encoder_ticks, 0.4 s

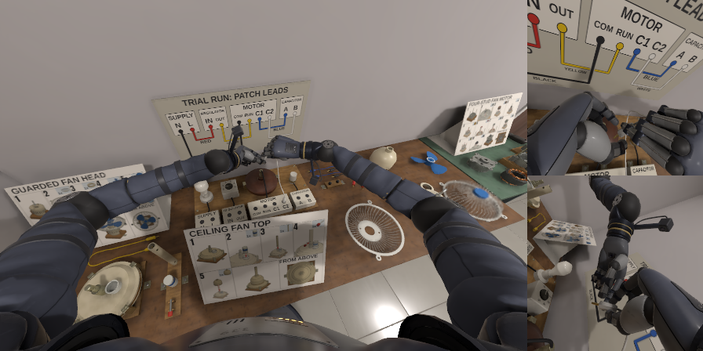R joints 55 34 -66 78 138 -35 -112, 620 -10 269, 49 58 -65, -21 80 55, 1, tips 15 35 124, 17 57 125, 7 45 63, -11 43 56, -22 42 51. L joints 59 35 -75 101 28 -48 125, 612 12 259, 21 -79 -58, -89 -40 22, 14, tips 15 -26 124, 15 -68 126, 7 -42 71, -10 -40 63, -22 -40 57. Torso joints 827. Base. Head 0 50. Camera 128 0 735, 64 0 -77, 0 -100 0
2678,2429,1293,2940,3614,1649,771,1,15,35,124,17,57,125,7,45,63,-11,43,56,-22,42,51,2716,2448,1194,3200,2368,1498,3471,14,15,-26,124,15,-68,126,7,-42,71,-10,-40,63,-22,-40,57,827,0,0,2048,2049,2616

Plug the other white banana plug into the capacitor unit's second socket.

2659,2448,1308,2950,3614,1634,744,0,17,52,118,19,41,119,7,45,63,-11,43,55,-22,42,51,2746,2569,1182,3294,2408,1484,3398,14,15,-26,124,15,-68,126,6,-43,74,-10,-40,66,-21,-39,60,829,0,0,2048,2049,2615
